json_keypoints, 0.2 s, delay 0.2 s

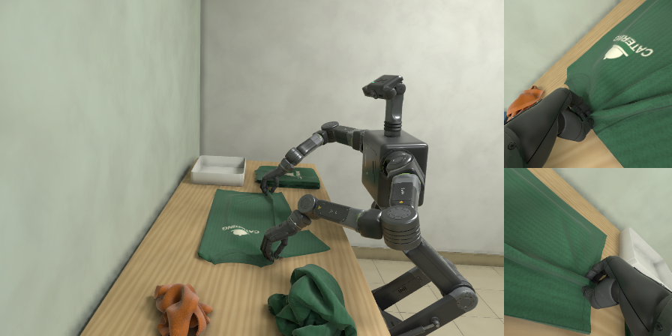R 479 -301 15, 3 0 -100, 100 0 3, 1, tips 16 45 121, 21 61 124, 4 61 124, -12 58 122, -28 60 109. L 461 302 15, 3 0 -100, -100 0 -3, 1, tips 16 -44 121, 20 -60 124, 4 -61 124, -13 -58 122, -27 -59 109. Base. Camera 515 1469 678, 3 -96 -29, -100 -5 5
{"right": {"points": [475.4, -301.1, 134.6, 468.0, -300.9, 14.4, 489.2, -300.9, 15.0], "thumb": [16.2, 44.9, 121.2], "index": [20.9, 61.1, 124.5], "middle": [4.5, 61.1, 123.8], "ring": [-12.3, 58.4, 122.1], "little": [-27.6, 60.1, 109.1]}, "left": {"points": [458.0, 301.6, 134.9, 450.5, 302.2, 14.6, 471.8, 302.2, 15.2], "thumb": [15.9, -44.2, 121.0], "index": [19.6, -59.9, 124.4], "middle": [4.4, -61.2, 124.4], "ring": [-12.8, -57.7, 121.8], "little": [-27.4, -58.8, 109.3]}, "base": [0.0, 0.0, 0.000]}

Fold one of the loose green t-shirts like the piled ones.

{"right": {"points": [476.5, -301.1, 137.2, 469.4, -300.9, 17.0, 489.4, -300.9, 17.5], "thumb": [19.6, 72.8, 105.3], "index": [20.0, 40.9, 116.7], "middle": [4.5, 52.1, 120.8], "ring": [-12.4, 56.9, 121.4], "little": [-27.7, 58.2, 109.1]}, "left": {"points": [459.9, 302.2, 137.1, 452.6, 302.9, 16.9, 472.6, 302.9, 17.4], "thumb": [19.7, -71.2, 106.0], "index": [19.9, -41.7, 117.1], "middle": [4.7, -51.5, 120.2], "ring": [-12.7, -57.0, 121.1], "little": [-27.4, -58.5, 109.3]}, "base": [0.0, 0.1, 0.000]}
